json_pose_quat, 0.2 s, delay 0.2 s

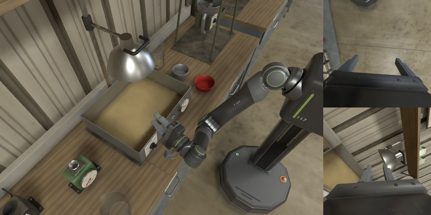R 492 -554 1232, -20 -97 12, -31 18 93, 34. L 641 234 955, 0 0 -100, 0 100 0, 110. Camera 853 -257 1953, -47 -35 -81, -56 83 -3
{"right": {"position": [0.492, -0.554, 1.232], "rotation": [0.747, 0.638, -0.180, 0.051], "gripper": 0.034}, "left": {"position": [0.641, 0.234, 0.955], "rotation": [0.001, 0.000, -1.000, -0.001], "gripper": 0.110}}

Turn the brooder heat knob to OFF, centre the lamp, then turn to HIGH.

{"right": {"position": [0.506, -0.524, 1.139], "rotation": [0.702, 0.674, -0.224, 0.050]}, "left": {"position": [0.641, 0.234, 0.954]}}
